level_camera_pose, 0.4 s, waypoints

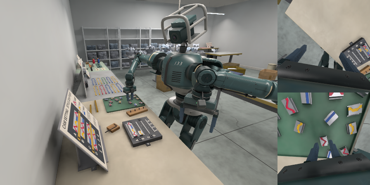R -81 527 1121, -1 100 -1, 79 1 61, 34. L 237 341 481, 0 100 0, -82 0 57, 110. Base. Camera 574, 0 38 92, 100 0 0
R480632530499600499579501561034 L559585370500600500418500557110 B500500500

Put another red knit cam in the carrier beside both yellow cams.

R480638530500600499579500561034
